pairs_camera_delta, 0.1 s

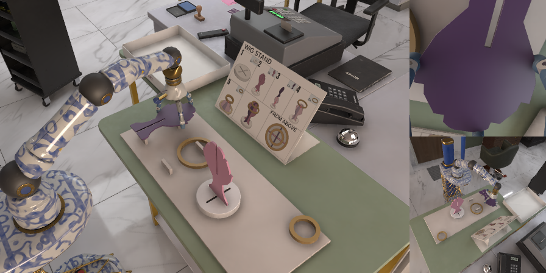R -108 -94 1474, 4 72 70, -31 -65 69, 139, tips 0 -80 147, 65 39 147, -66 39 148. Base. Camera 1045, -2 -71 -71

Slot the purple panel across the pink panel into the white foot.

position x=+10 y=-11 z=-47 rotation rx=-4.3 ry=+7.6 rz=+1.7 grip=-15 thumb thumb_x=+0 thumb_y=+37 thumb_z=+5 index index_x=-49 index_y=-31 index_z=-1 middle middle_x=+48 middle_y=-29 middle_z=+1 | base forward=+0 left=+0 turn_left=+0.0
